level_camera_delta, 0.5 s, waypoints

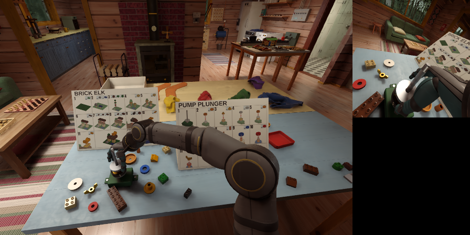R -227 477 388, -20 95 -24, -78 0 63, 65, tips 13 1 105, 20 78 105, 5 78 105. Base. Head -5 34. Camera 1356, 0 56 83, 100 0 0

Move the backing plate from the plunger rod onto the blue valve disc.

R501501500500500500489t500506500i500494500m500494500 E501500
